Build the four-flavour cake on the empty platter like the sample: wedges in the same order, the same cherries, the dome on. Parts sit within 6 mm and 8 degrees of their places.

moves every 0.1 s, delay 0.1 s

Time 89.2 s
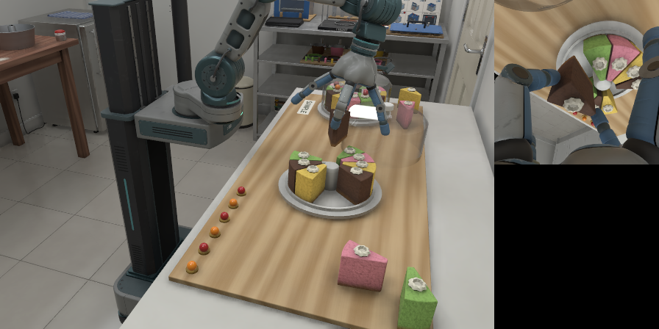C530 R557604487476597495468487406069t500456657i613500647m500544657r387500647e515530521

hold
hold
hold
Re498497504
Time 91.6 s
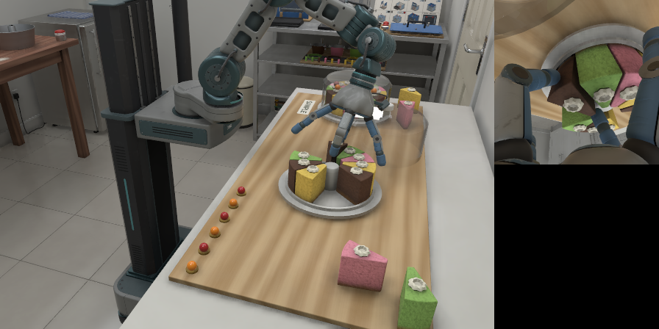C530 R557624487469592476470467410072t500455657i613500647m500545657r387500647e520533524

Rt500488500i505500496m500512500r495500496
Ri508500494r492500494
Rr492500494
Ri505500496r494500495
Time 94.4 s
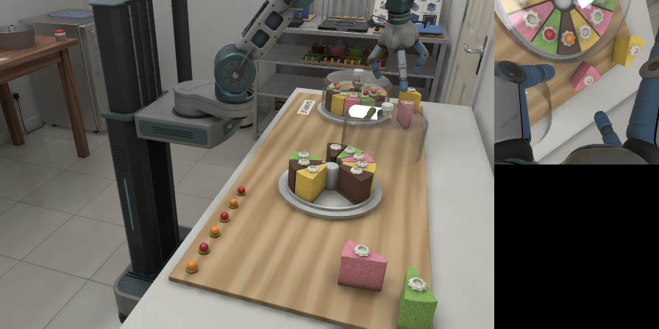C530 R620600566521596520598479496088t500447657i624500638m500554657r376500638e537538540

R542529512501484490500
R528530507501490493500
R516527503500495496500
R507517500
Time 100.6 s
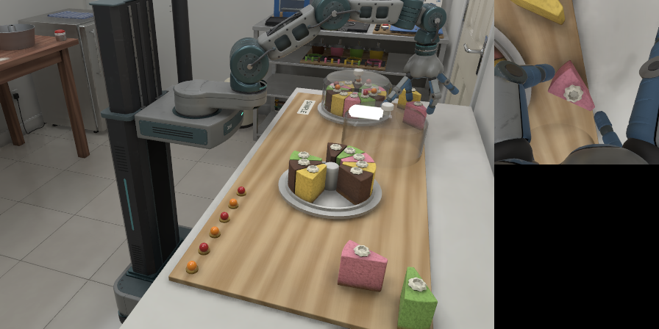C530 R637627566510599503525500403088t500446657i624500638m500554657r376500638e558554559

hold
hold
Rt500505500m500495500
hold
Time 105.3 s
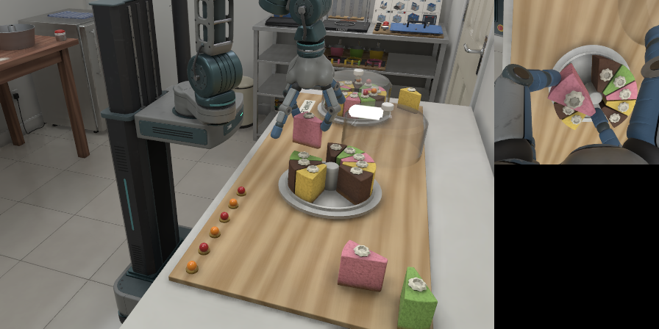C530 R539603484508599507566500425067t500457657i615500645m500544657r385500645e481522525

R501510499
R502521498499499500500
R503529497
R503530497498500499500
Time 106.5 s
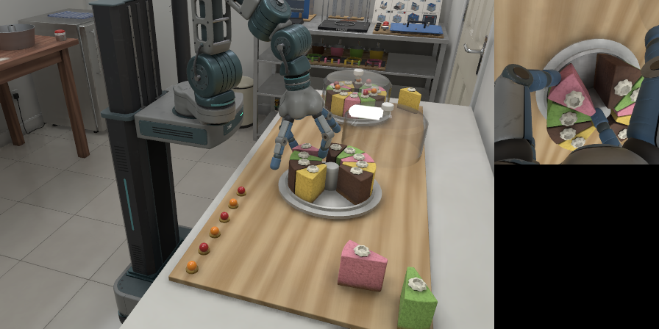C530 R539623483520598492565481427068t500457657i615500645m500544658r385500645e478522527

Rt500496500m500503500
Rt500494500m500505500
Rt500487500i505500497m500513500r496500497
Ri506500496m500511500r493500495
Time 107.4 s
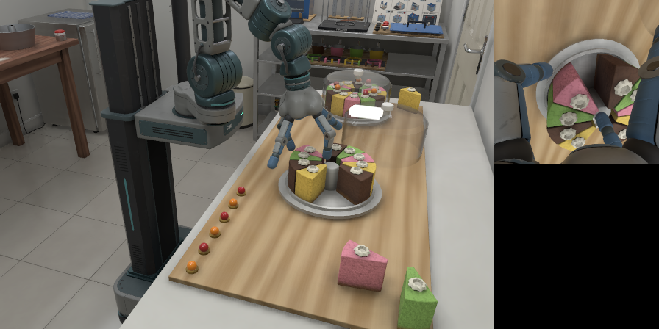C530 R539623483520598493565481427095t500443657i623500639m500557658r377500639e478522527

Ri501500499
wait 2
R499488502t500502500m500497500
R499476506t500503500i498500502m500496500r502500501
R504464514500499500500t500502500i500500499m500497500r500500499
R513459523500498500500t500503500i499500501m500496499r502500502
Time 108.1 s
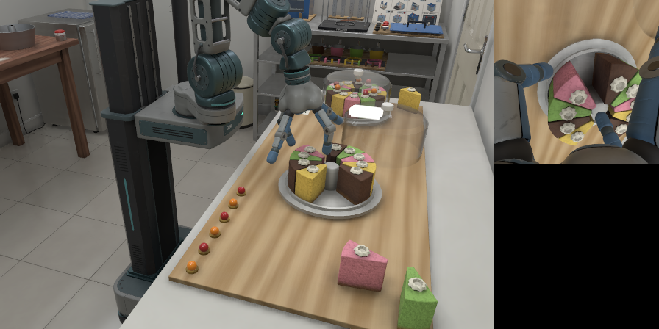C530 R538616485520598492565481427091t500445657i623500639m500555658r377500639e474522532

R525461534500496500500i501500499r499500499
R535467543501494499500t500501500i501500499m500499500r499500499
R542476549501493499500m500501500e510500503
R545484551501493499500e517499500
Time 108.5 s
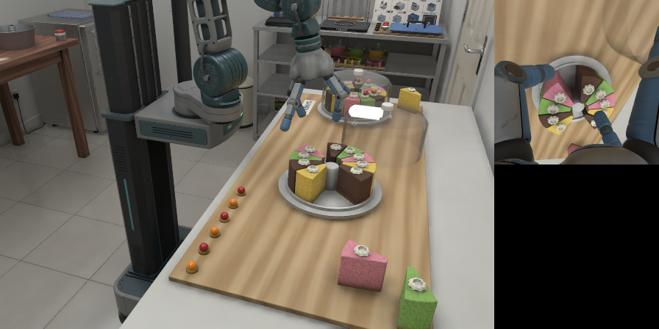C530 R552600502522597494570480432087t500447657i623500639m500553657r376500638e474523536

R546489551500492499500
R547492552500491498500
R547494552500491497500
R547496552500491497500
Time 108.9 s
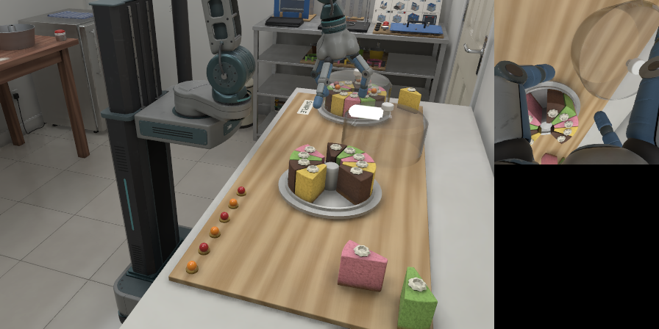C530 R569596521524597496577479439087t500447657i624500639m500553657r376500638e485522538

R547498552500490497500
R547499552500490497500
R547499552500490497500
R547500552500491497500
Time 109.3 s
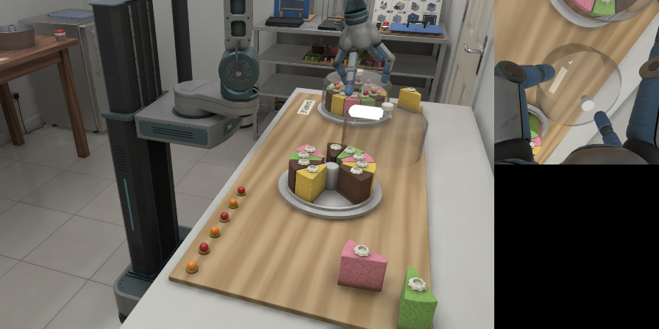C530 R591595546527596500584476452087t500447657i624500638m500553657r376500638e501522544

R547501552500491497500
R547501551500491497500
R547502551499491497500
R547504551499491496500
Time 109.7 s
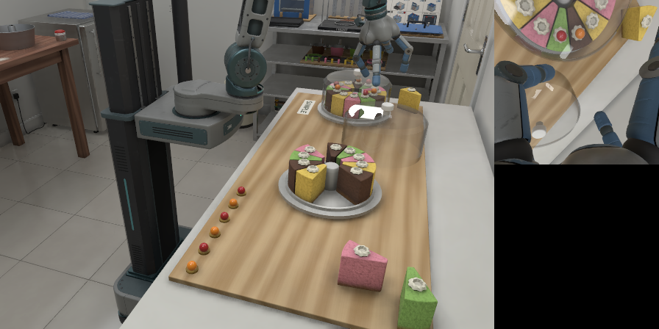C530 R608596565529596503589474462087t500447657i624500638m500553657r376500638e520525554

R547505552499491496500
R546507550500492496500
R546511550500493497500
R546515549499494497500
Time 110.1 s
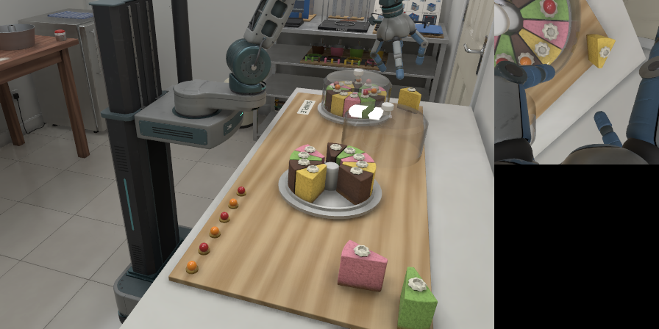C530 R627598587533594506591470473087t500447657i624500638m500553657r376500638e538534567

R542520544499495497500
R534525537500496497500
R523527523500498498500
R514525512
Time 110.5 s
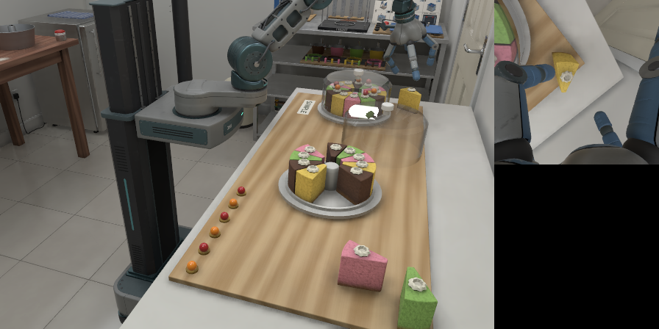C530 R642608605534594507592468480088t500447657i624500638m500553657r376500638e552547580

R507515504
R502505499
hold
hold
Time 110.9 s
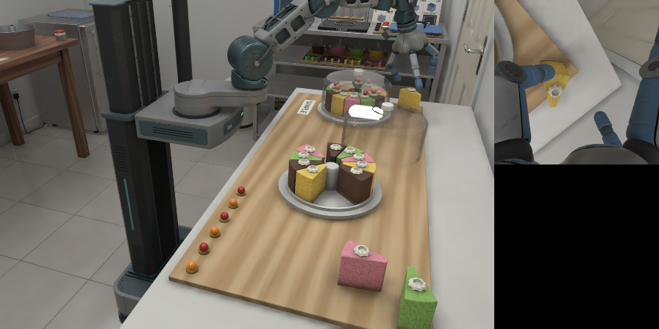C530 R645613607535594507592467480088t500447657i624500638m500553657r376500638e553549581

R500500500
R500506499
R499516497
R499526497
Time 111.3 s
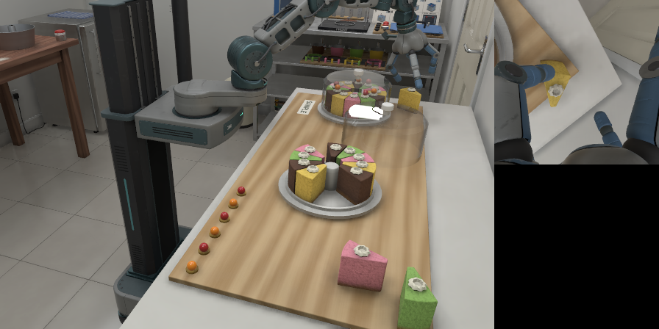C530 R645616606535593507592467479088t500447657i624500638m500553657r376500638e553549580

R499531498
R500531499
R500529499
R500521500
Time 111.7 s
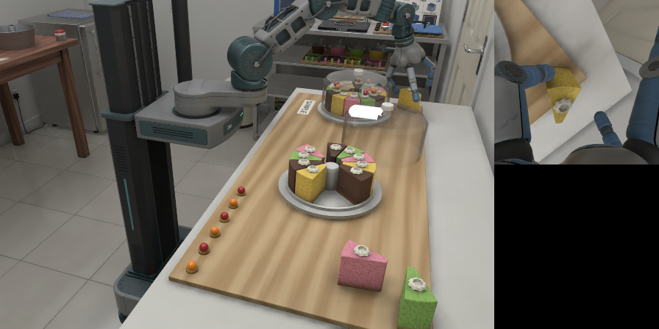C530 R644627606535593507592467479088t500447657i624500638m500553657r376500638e555552580

R499510500
R499502500
hold
hold
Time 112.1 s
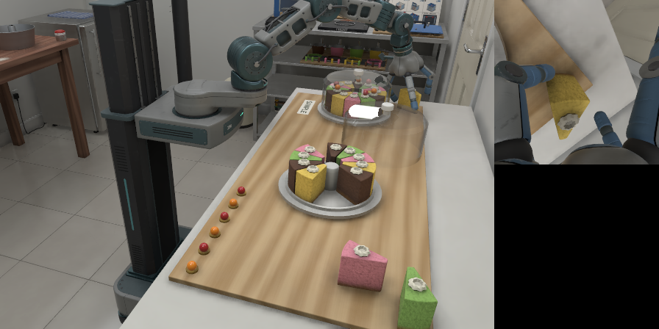C530 R644631606535593507592467479088t500447657i624500638m500553657r376500638e555552580

R504500495
R507500490
R509500486
R510499485
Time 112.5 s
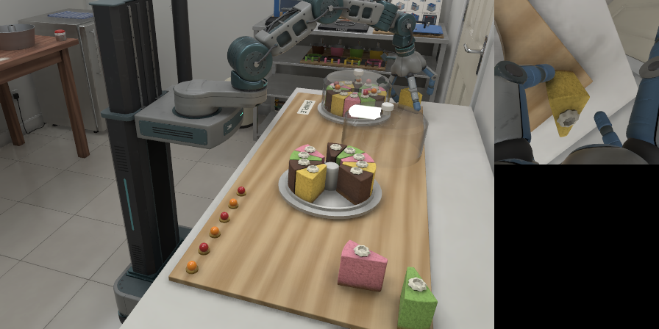C530 R647631603535593507592467480088t500447657i624500638m500553657r376500638e556554578

R509500486
R508499489
R503493495
R499484502
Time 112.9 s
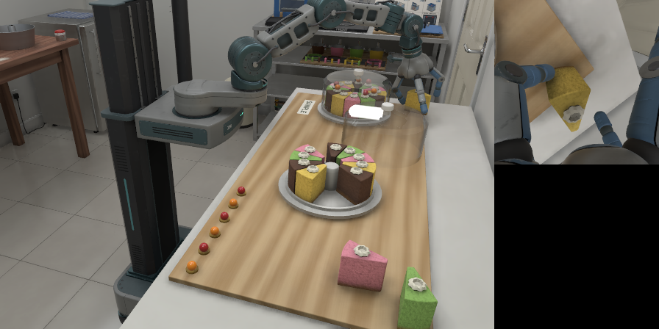C530 R650629598535593507592467479088t500447657i624500638m500553657r376500638e558556576

R497473504
R498466502
R500465499
R500470499
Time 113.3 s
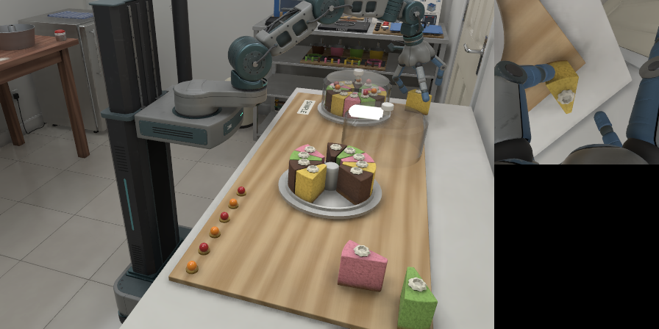C530 R649616599535593507592467479088t500447657i624500638m500553657r376500638e556552577

R500482500
hold
hold
hold
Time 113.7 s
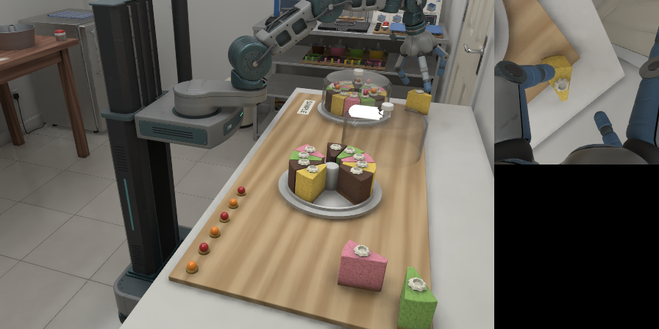C530 R649613599535593507592467480088t500447657i624500638m500553657r376500638e556552577

hold
R498493499502504500500
R495487498504508501500
R493487496506512503500
R494493494508515504500
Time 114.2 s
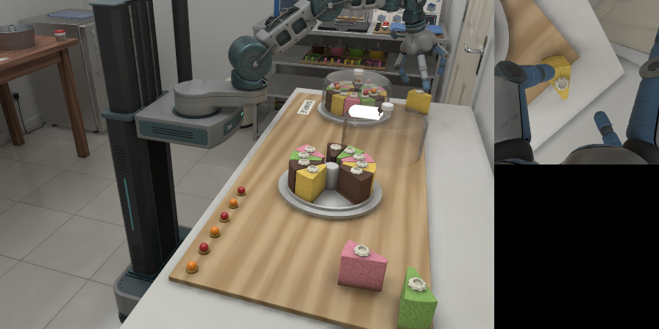C530 R648610599535593508591469472088t500447657i624500638m500553657r376500638e555550576

R497501491509518504500
R498507488510520505500
R498514489511523506500
R499520492511524506500
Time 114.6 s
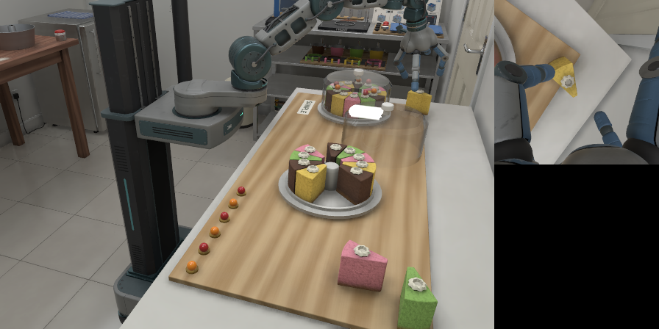C530 R646611594530595512578482440088t500447657i624500638m500553657r376500638e556551571

R499521496509520505500
R500517498507514503500
R500510499504507502500
hold
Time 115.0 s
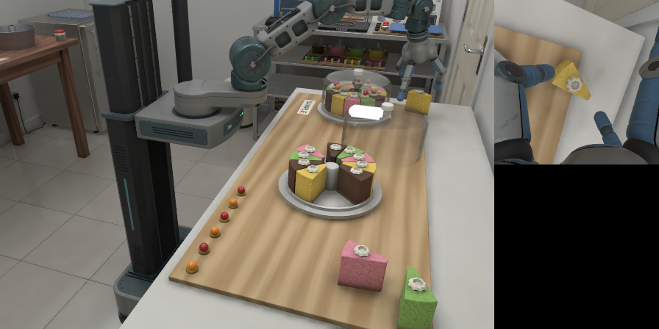C530 R646619593528595515564493424088t500447657i624500638m500553657r376500638e558552569

R500500500500500500500
hold
hold
R503509501
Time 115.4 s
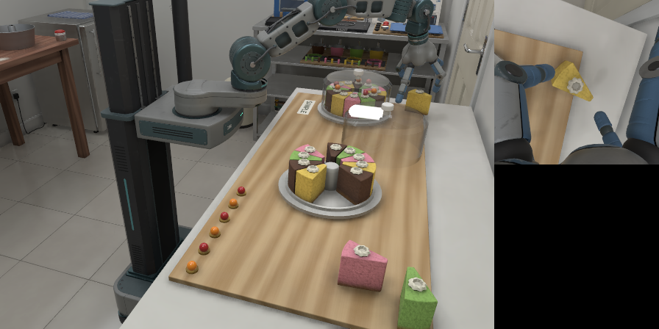C530 R646619593528595515564493424088t500447657i624500638m500553657r376500638e558552569

R505518503
R506523504
R506519503
R504511502
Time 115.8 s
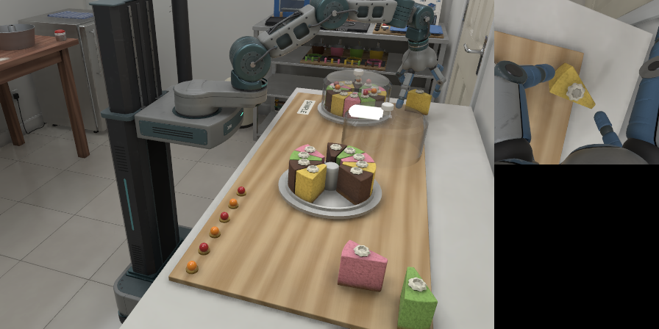C530 R648626595528595515564493424088t500447657i624500638m500553657r376500638e560557571

R502504501
hold
Rt500505500m500495500
hold
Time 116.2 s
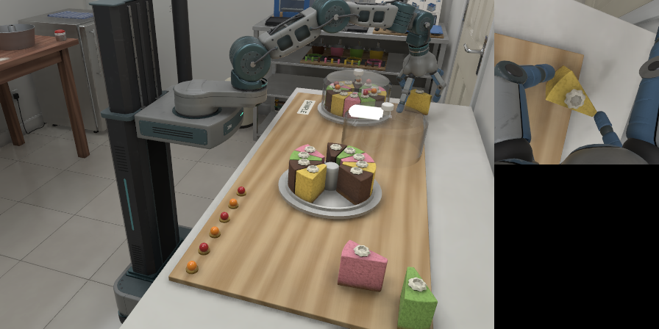C530 R649628595528595515564493424086t500447657i624500638m500553657r376500638e561558571

Rt500505500
Rt500505500m500495500
Rt500505500m500495500
Rt500505500
